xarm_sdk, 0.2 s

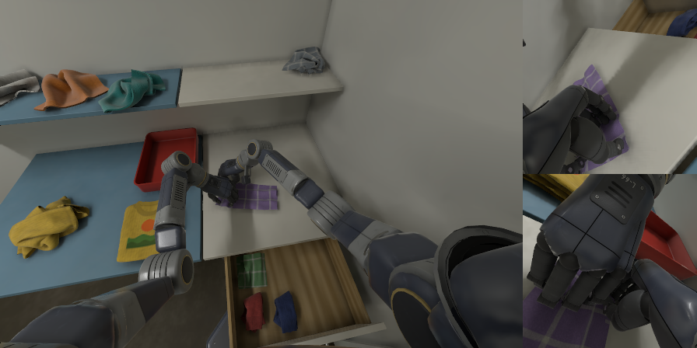R 590 29 772, 1 3 -100, 31 95 4, 0, tips 17 47 117, 20 59 122, 4 62 122, -12 66 122, -28 68 109. L 508 56 776, 8 -5 -100, 31 95 -3, 30, tips 16 -23 124, 21 -68 126, 4 -69 125, -13 -69 121, -28 -71 109. Base. Head -10 52. Camera 112 -17 1440, 60 -10 -79, -17 -98 0
right.set_servo_cartesian([589.9, 29.0, 771.9, 178.0, 0.1, 162.0])
right.set_gripper_position(0)
right.move_thumb(17.1, 46.9, 116.9)
right.move_index(20.2, 59.3, 122.1)
right.move_middle(4.3, 62.1, 122.0)
right.move_ring(-12.2, 65.9, 122.0)
right.move_little(-27.7, 68.0, 109.4)
left.set_servo_cartesian([508.4, 56.0, 775.7, -178.5, 5.1, 162.0])
left.set_gripper_position(270)
left.move_thumb(15.6, -22.7, 124.3)
left.move_index(20.9, -67.7, 125.6)
left.move_middle(4.4, -68.7, 125.2)
left.move_ring(-12.8, -69.0, 121.4)
left.move_little(-27.7, -70.6, 109.2)
base.move(0.0, 0.0, 0.0)
head.move(-10.0, 51.9)

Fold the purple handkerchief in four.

right.set_servo_cartesian([589.5, 28.5, 768.9, 177.9, 0.0, 162.0])
right.move_thumb(19.1, 61.8, 108.8)
right.move_index(20.2, 45.3, 117.6)
right.move_middle(4.3, 54.7, 121.0)
right.move_ring(-12.2, 60.9, 122.0)
right.move_little(-27.7, 62.5, 109.4)
left.set_servo_cartesian([507.2, 54.9, 772.2, -178.1, 5.0, 161.9])
left.set_gripper_position(191)
left.move_thumb(15.0, -27.2, 124.3)
left.move_index(20.9, -61.7, 125.6)
left.move_middle(4.4, -63.5, 125.2)
left.move_ring(-12.8, -63.9, 121.4)
left.move_little(-27.7, -65.5, 109.2)
